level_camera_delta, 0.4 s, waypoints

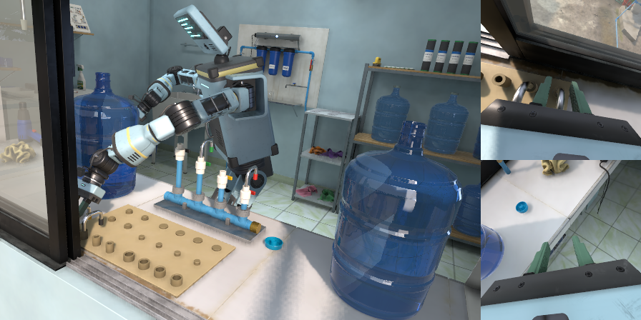R -578 413 1789, -64 74 -20, -30 0 95, 44. L -496 543 985, -33 75 -58, -87 -1 48, 36. Base. Camera 608, 3 29 96, 100 -10 0

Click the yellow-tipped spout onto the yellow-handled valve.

R500500500 L501500500500500500464 B500500500
